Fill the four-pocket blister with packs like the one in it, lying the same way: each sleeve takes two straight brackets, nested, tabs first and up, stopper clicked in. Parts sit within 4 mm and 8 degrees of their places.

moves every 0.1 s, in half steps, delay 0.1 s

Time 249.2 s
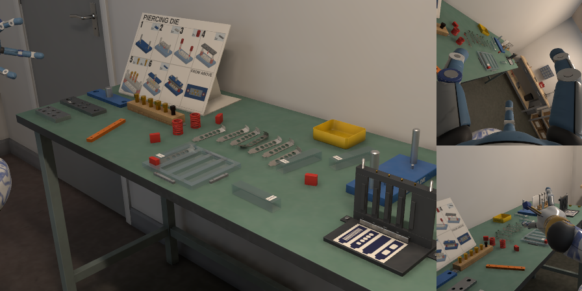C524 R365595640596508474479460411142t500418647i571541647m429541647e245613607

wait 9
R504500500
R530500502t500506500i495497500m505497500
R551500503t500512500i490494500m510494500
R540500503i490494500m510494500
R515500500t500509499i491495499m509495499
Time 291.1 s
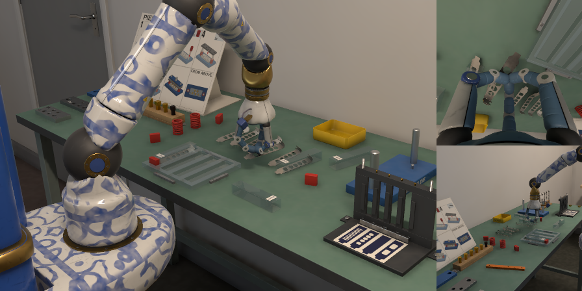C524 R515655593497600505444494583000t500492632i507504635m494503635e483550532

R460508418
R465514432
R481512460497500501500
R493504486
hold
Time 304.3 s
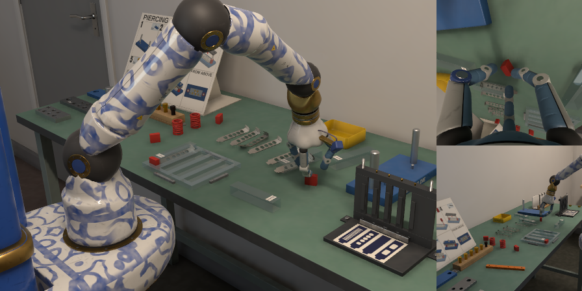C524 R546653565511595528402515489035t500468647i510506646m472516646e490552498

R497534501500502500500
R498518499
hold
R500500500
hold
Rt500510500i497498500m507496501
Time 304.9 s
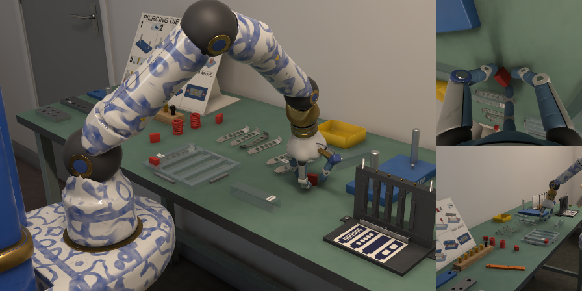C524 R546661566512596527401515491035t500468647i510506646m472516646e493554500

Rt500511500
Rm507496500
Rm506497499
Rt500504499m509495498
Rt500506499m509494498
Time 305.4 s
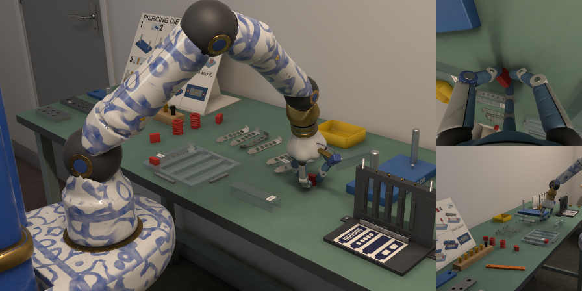C524 R546661566512596527401515491022t500477647i507505646m478513647e493554500

Rt500508498m509493497
Rt500509498m509491496
Rt500510497m509489495
Rt500511496m509487494
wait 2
R492476503500506500500
R481454507500512500500
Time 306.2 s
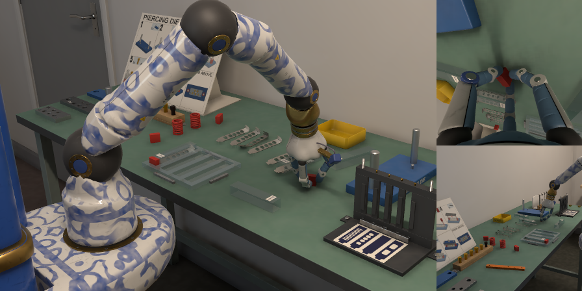C524 R546661566512596527402515491020t500478648i507504646m480513647e493554500

R467462516499522502500
R455486521499532502500
R450498523501536503500
R448500523501536503500
R449500521501536503500
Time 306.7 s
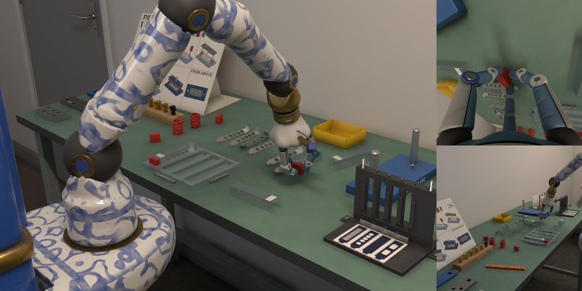C524 R537655570517596524402514513020t500478648i507504646m480513648e483545507

R449500521501536503500
R452504520502534501500
R459508519502530501500
R475506511502518501500
R492502503
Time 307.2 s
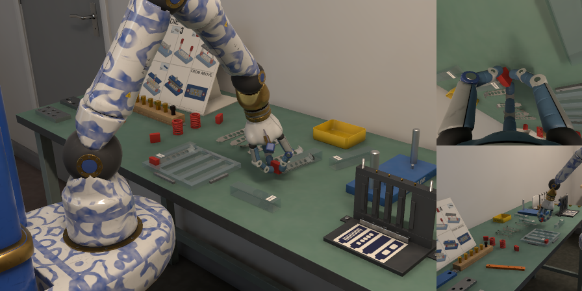C524 R525655574522596519410512541020t500478648i507504646m480513648e472539518

hold
R500500500
R498502504
R493512515497500503500
R489522528495500506500
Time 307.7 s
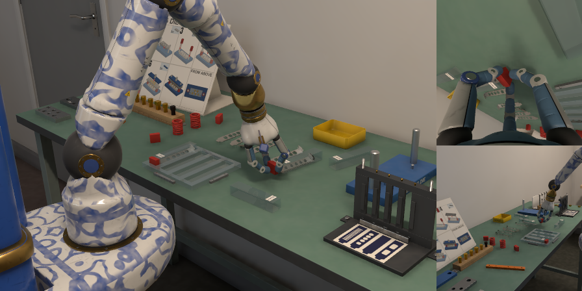C524 R523656575523596519412512546020t500478648i507504646m480513648e472539519

R496524529495500506500
R507516523
R516508518
R519502515
R514498508
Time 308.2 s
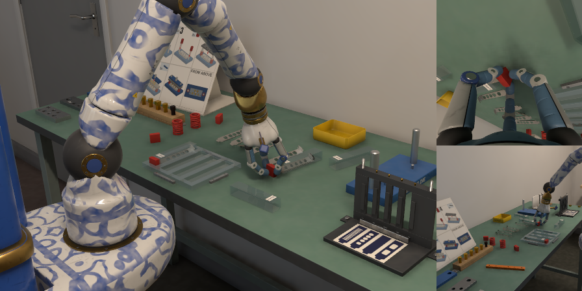C524 R523661581519597516412510546020t500478648i507504646m480513648e477543524

R505500502t500501498m503495498
Rm504492497
Rt500502497m506489496
Rt500505496m507488495
Rt500508496m509487494
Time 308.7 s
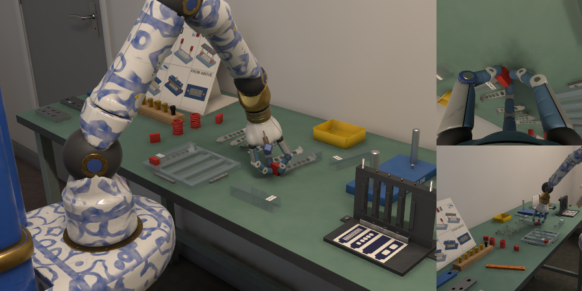C524 R525661583519597516412510546021t500476647i507504646m480512647e478544525

R502500501t500512496
R505502504503500499500
R506502505
R506500505t500505501m503500500
R508500506t500508500m505499499
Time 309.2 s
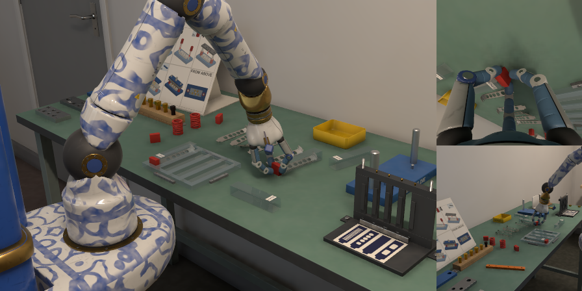C524 R526661583520597517412510546021t500476646i507504646m480511647e479545525

R508500506t500510500m507498499
Rt500511498m508493497
Rt500509497m509489496
Rt500507495m508484494
hold
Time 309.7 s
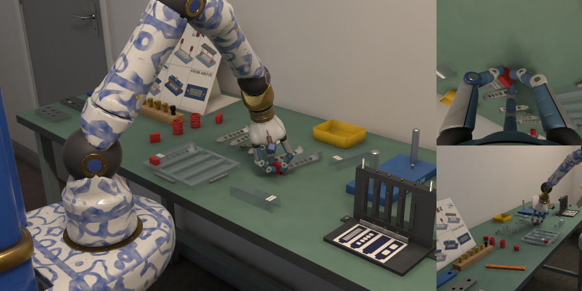C524 R527661584520597517412510546019t500480648i507504646m481516648e480545525

Rt500493500i506503500m495503500
Rt500490500m493507501
Rt500490499m494509500
Rt500489499i506503499m494506500
Rt500494500i506504500m497499499
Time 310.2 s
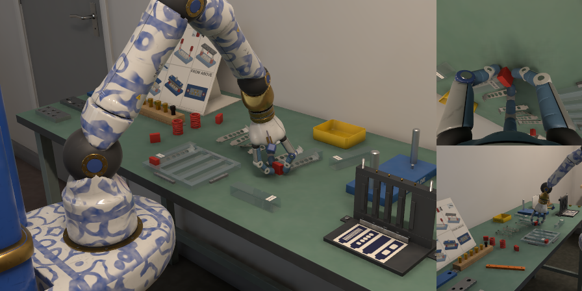C524 R527661584520597517412510546034t500471647i512507646m476520648e480545525

Rt500499500i507504500m498495499
Ri506504501
hold
Rt500501500
Rt500501500
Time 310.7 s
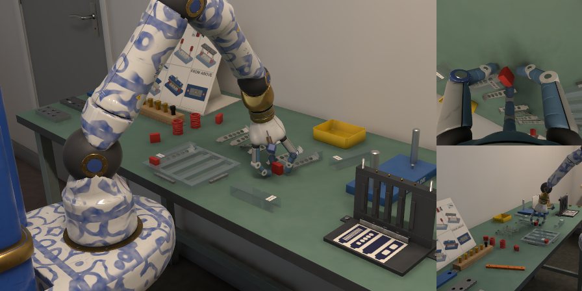C524 R527661584520597517412510546043t500467647i519511646m472517647e480545525

Ri501500500
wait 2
R508496506494500504500
R517492512490500507500
R521494516490500508500
R520496514490500507500
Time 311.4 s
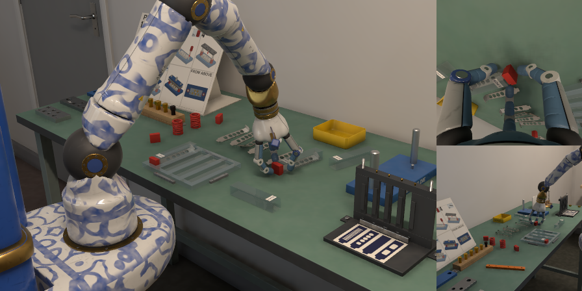C524 R529660585517598513412509546043t500468647i521512646m472517647e482547526

R512500508494500504500
R504500502
hold
hold
hold
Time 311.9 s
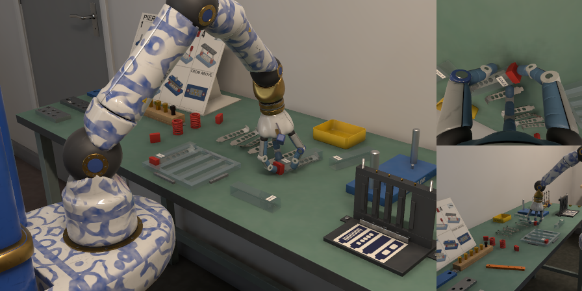C524 R531660587514599509411508545043t500468647i521512646m472517647e485550528

Rt500511500i493496501m509494500
hold
Ri492496500
Rt500504500i493496499m505496499
Rt500505499i490495497m508494497
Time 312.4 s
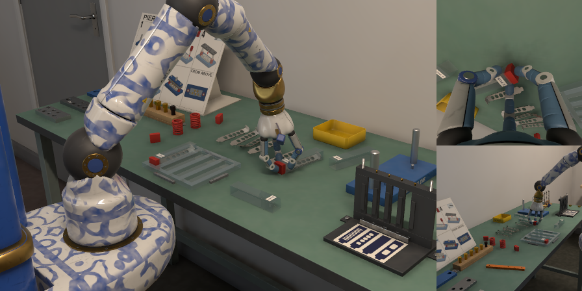C524 R531660587514599509411508545029t500476647i516509648m478513648e485550528

Rt500508499i488494496m511492496
Rt500510498i487493495m513491495
Rt500511497i486493493m514491494
Rt500512494m514491493
Rt500513493
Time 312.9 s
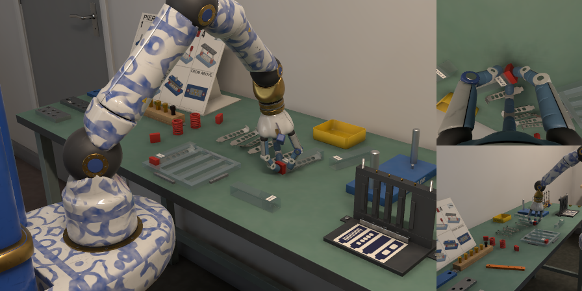C524 R531660587514599509411509545025t500478648i513508648m479512648e485550528

hold
hold
R497468501
R490442502
R457446503502496501500
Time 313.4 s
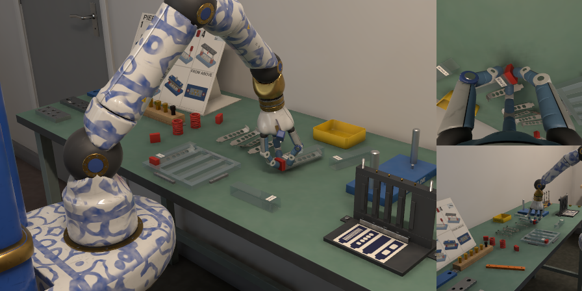C524 R531656587514599509411509545025t500479647i513508648m479513648e484549528

R422470507503494499500
R400488507503492499500
R393496509504492500500
R393500509504494500500
R393500509503494499500
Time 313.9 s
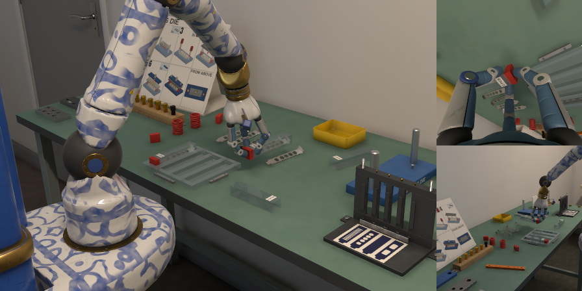C524 R509650589515598513409508540025t500479647i513508648m479513648e470540525

R393500509502492501500
R395500509504492502500
R395500509504492502500
R393498509504492500500
R393498509504492500500
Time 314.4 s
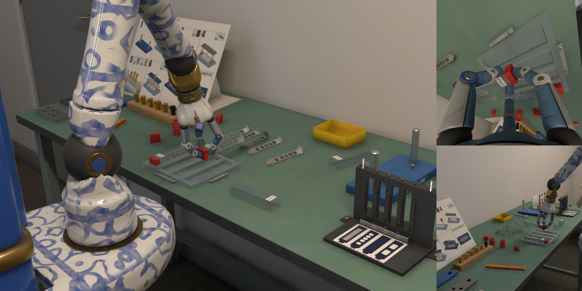C524 R480650591515598516406508534025t500479647i513508648m479513648e455534524

R397502508503492499500
R416518506502494501500
R440530506502496501500
R470522504
R490508502
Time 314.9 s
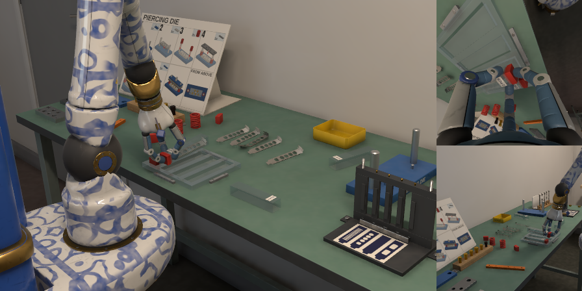C524 R459654592515597519405509529025t500479647i513508648m479513648e446532526

hold
hold
R503502499503498499500
R504506495505494498500
R504508495508494497500
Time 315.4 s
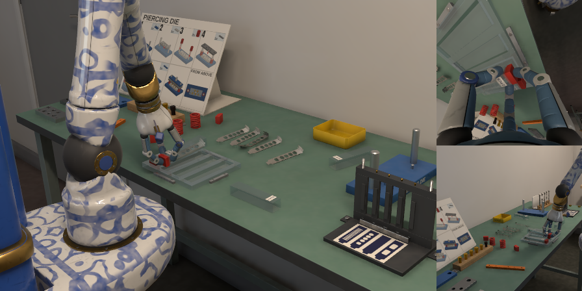C524 R458655592515597521405509529025t500479647i513509648m479513648e447533526

R504508495508496497500
R502510496503496497500
R499512497501498498500
R497510497500500500500
R496506494497500503500
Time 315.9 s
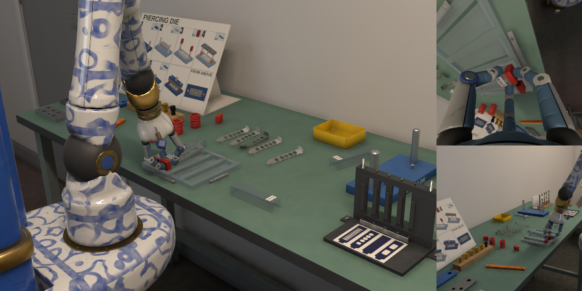C524 R459657592516595525404509525025t500479647i513509648m479513648e446533527

R501504498489500510500
R505504502484500517500
R503502503490500513500
Rt500501500i500498499m508498497
Rm511496496
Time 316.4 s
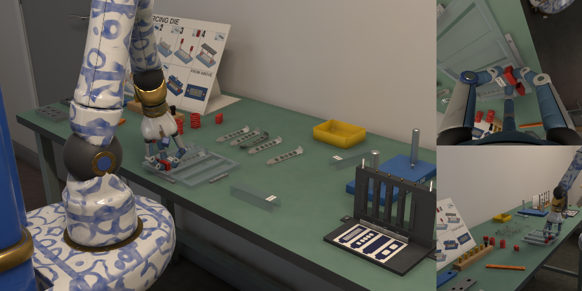C524 R459658591507598517403503525025t500479647i512509648m478512648e453534529

Rt500502500m515495494
Rt500492500i503500499m508498496
Rt500489499i505501499m503500497
Rt500491497i508502499m498501498
Rt500493498i503502500m492502499
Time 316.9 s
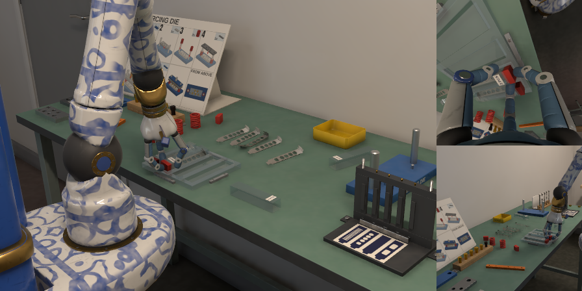C524 R459659592507598517403503525031t500468647i516508646m483512645e453534529

Rt500500499i499501501m491502501
Rt500503501i495500501m495501501
Ri492499501m499500502
Rt500503501i492499500m502499501
hold
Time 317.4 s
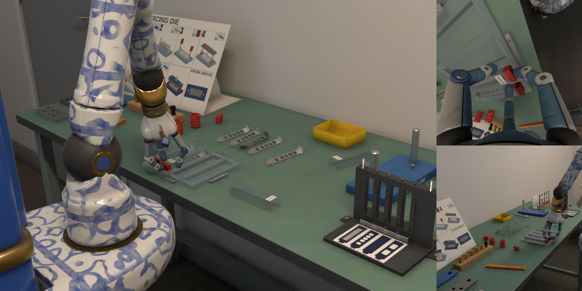C524 R459659591507598517403503525035t500468646i513509647m475514646e453534529

Ri500499500
Ri505499499
Ri509499499
Ri508500499
R501498498i503501500
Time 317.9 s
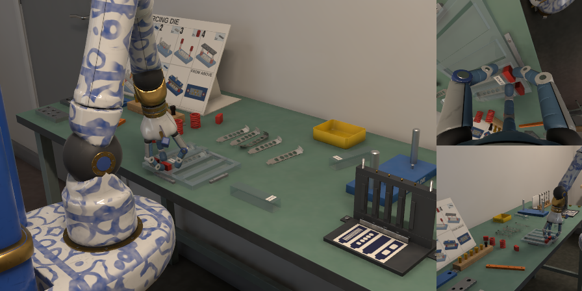C524 R459659592507598517403503525034t500469647i515507646m477513646e453534529

R501486498i499501500
R500472500
R500464500t500501500
R500466500
R500480500t500502500i499500501
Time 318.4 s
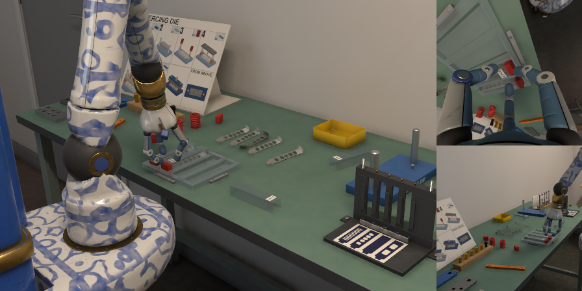C524 R459653591507598517403503525034t500470647i516508646m477513646e450533525

R500494500499500502500
hold
hold
R542502519503512499500t500489498i499500491m488507498
R582504537505522498500t500492492i499500486m492505491
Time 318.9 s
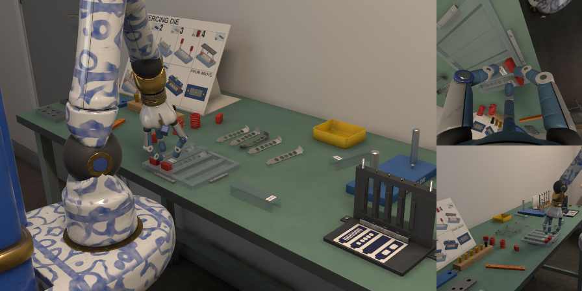C524 R459651592507598517403502526032t500471647i515508647m477513646e448532523

R600506545507526499500t500497488m497502486
R598506545507528499500t500505488m503499488
R599506543508528497500t500508493m507496494
R601506544510528498500m509495498
R601506544510528498500t500504499m510494500
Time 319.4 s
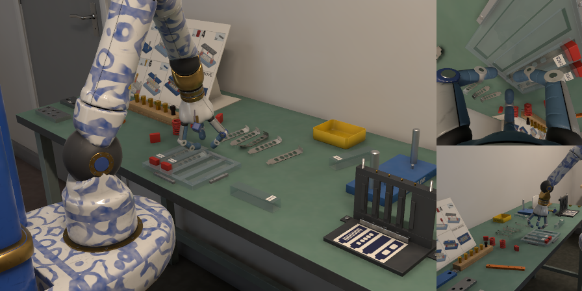C524 R485653604512597521413500549033t500471634i514508633m475514633e462538531

R600506545510528498500t500506499m509495500
R598506545510526498500t500508500m504497500
R598506545510526498500t500506500m503498500
R601506544512528499500t500505500e550542525
R593504542511526500500t500502500m501500500
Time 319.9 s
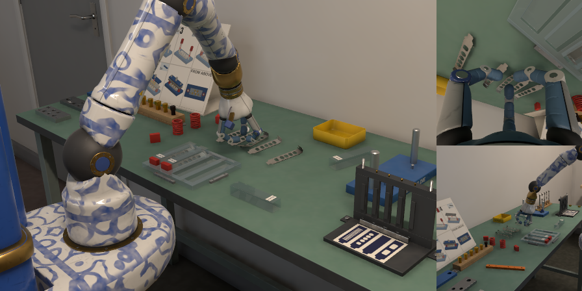C524 R512654616517595525427496568020t500480633i514508633m484509633e475546538

R559502525507516499500t500503498i496498497m505498497
R522500510t500502500i500500499m501500500
Rt500502499i497498498m503498498
Rt500501501i502501501m498501501
R499502502499500502500
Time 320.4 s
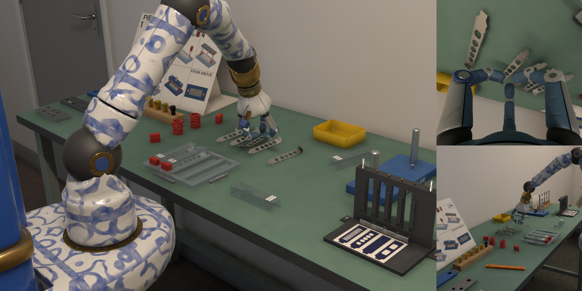C524 R522655621520594527434493575015t500483632i512507631m487507631e481552542

R496512509490500513500
R494524517482500525500
R492532523478500529500
R490534522478500529500
R493534516484500521500
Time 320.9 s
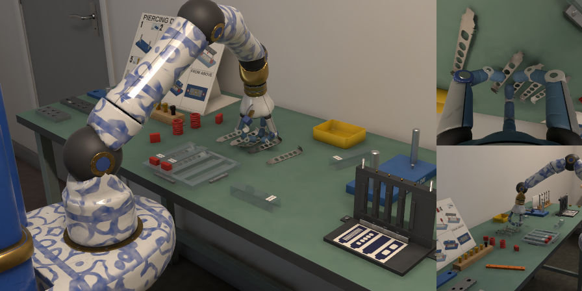C524 R520660624503599514435492576017t500483633i514508632m486508632e488561547

R496534509490500513500
R496522505
hold
hold
Rt500501501i498499500m502499500
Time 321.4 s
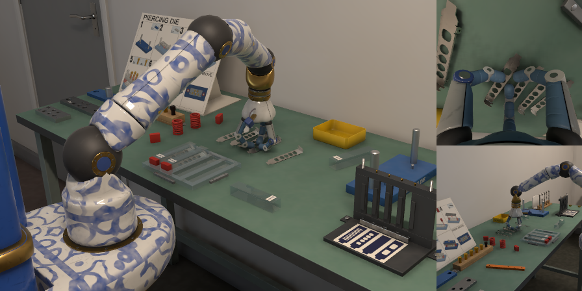C524 R519665626495600507436491576017t500484631i514508632m486509632e492571553

R500502500t500503501i496498500m504498500
R500500500t500503501
Rt500503501i496498500m504498500
Rt500503501i496497500m504497500
R500500500t500503501i496497500m504497500
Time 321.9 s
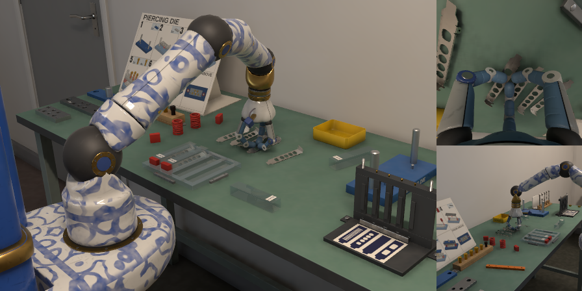C524 R519665626495600507436491576009t500488632i510507633m490507632e492571553

Rt500503501i496497500m504497500
Rt500504501i496497500m505497500
R502500501t500504501i495497500
Rt500504501i496497499m504497499
R501502498t500500501i498498498m502498498
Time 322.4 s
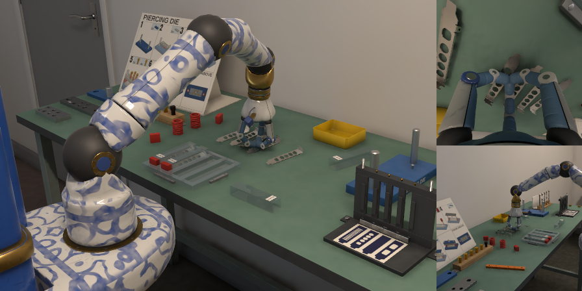C524 R519665626495600507436491576000t500492632i507505634m493505634e492571553

R501502498t500502499i495496496m505496496
R501500498t500502498i494495495m506495495
hold
hold
hold
R502494501
